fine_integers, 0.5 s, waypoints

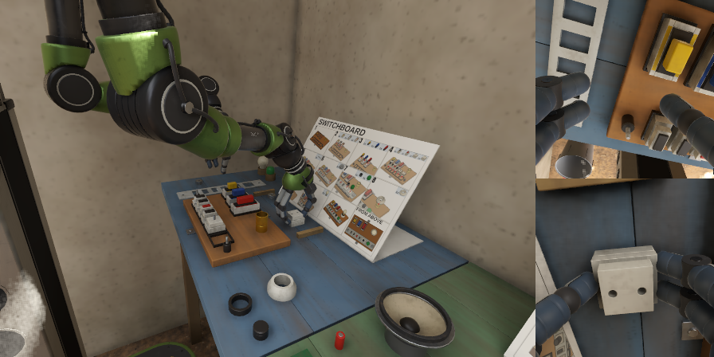R 512 -51 843, -1 0 -100, -100 9 1, 39, tips 0 -27 144, 12 29 146, -12 29 146. L 382 200 937, 0 0 -100, 11 -99 0, 51, tips 0 35 145, 12 -33 147, -12 -33 147. Base. Camera 73 -599 1226, 49 79 -36, 85 -52 3
51202,-5145,84284,21151,-23141,-46,3875,0,-2711,14430,1152,2879,14622,-1152,2869,14604,38164,20031,93659,31333,1682,-48,5091,0,3478,14542,1151,-3325,14670,-1151,-3321,14663,0,0,0

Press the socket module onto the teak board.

51197,-5102,85821,21154,-23143,-43,2286,0,101,13225,1151,384,13818,-1151,375,13800,38179,20032,93660,31337,1683,-46,5112,0,3497,14542,1152,-3254,14658,-1151,-3250,14651,16,-11,-1
